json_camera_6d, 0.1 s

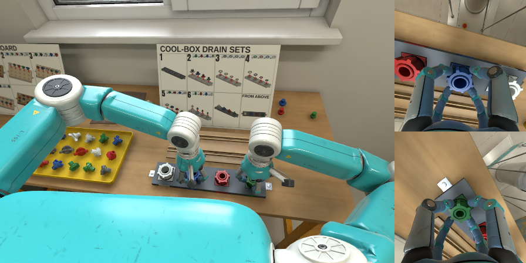R 168 145 626, 8 61 79, -100 5 6, 34, tips 0 -24 122, 27 0 123, 0 23 122, -28 0 122. L -13 133 657, 8 63 77, -64 63 -45, 50, tips 0 31 123, 27 0 122, 0 -32 123, -28 0 122. Base. Camera 630, -8 -62 -78
{"right": {"position": [0.168, 0.145, 0.626], "rotation": [-0.001, 0.788, -0.615, -0.997, 0.049, 0.064], "gripper": 0.034, "thumb": [0.000, -0.024, 0.122], "index": [0.027, 0.000, 0.123], "middle": [0.000, 0.023, 0.122], "ring": [-0.028, 0.000, 0.122]}, "left": {"position": [-0.013, 0.133, 0.657], "rotation": [0.764, 0.457, -0.456, -0.640, 0.626, -0.446], "gripper": 0.050, "thumb": [0.000, 0.031, 0.123], "index": [0.027, 0.000, 0.122], "middle": [0.000, -0.032, 0.123], "ring": [-0.028, 0.000, 0.122]}, "base": [0.000, 0.000, 0.000]}

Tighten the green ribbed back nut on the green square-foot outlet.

{"right": {"position": [0.167, 0.145, 0.626], "rotation": [0.074, 0.782, -0.619, -0.994, 0.107, 0.017], "gripper": 0.042, "thumb": [0.000, -0.030, 0.122], "index": [0.032, 0.000, 0.123], "middle": [0.000, 0.029, 0.122], "ring": [-0.032, 0.000, 0.122]}, "left": {"position": [-0.013, 0.132, 0.656], "rotation": [0.766, 0.455, -0.454, -0.638, 0.627, -0.447], "gripper": 0.059, "thumb": [0.000, 0.038, 0.123], "index": [0.035, 0.000, 0.122], "middle": [0.000, -0.039, 0.123], "ring": [-0.036, 0.000, 0.122]}, "base": [0.000, 0.000, 0.000]}
